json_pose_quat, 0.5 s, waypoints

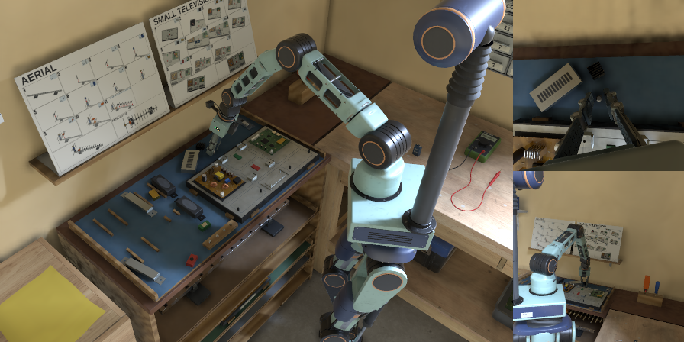R 591 -353 37, 33 -10 -94, -31 -95 0, 25. Base. Camera 237 1114 1299, 9 -73 -68, -99 -14 1
{"arm": {"position": [0.591, -0.353, 0.037], "rotation": [0.026, 0.972, -0.155, 0.172], "gripper": 0.025}, "base": [0.000, 0.000, 0.000]}

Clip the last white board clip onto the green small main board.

{"arm": {"gripper": 0.000}}
